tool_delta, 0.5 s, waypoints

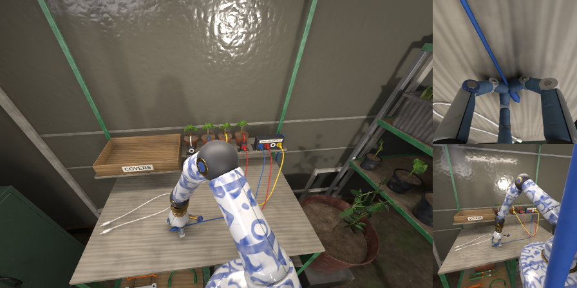R -175 795 378, -15 99 3, -59 -7 -80, 1, tips 0 -1 131, 11 8 131, -9 5 130. Base. Camera 794, 0 62 79, 100 0 0

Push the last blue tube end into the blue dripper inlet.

R497502477500500500499t500508494i489492494m509495494 B500500500
